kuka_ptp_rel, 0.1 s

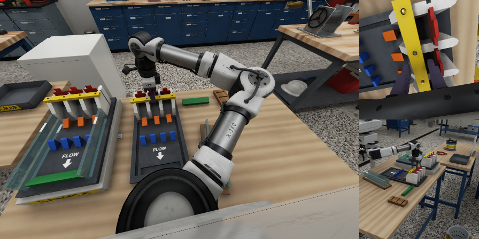R joints 52 105 -78 108 -72 96 -32, 697 31 129, 0 0 -100, 100 0 0, 33. Torso joints 523. Base. Head -10 52. Camera 244 -14 508, 61 -11 -78, -18 -98 0

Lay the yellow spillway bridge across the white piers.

GRIP(38.1)
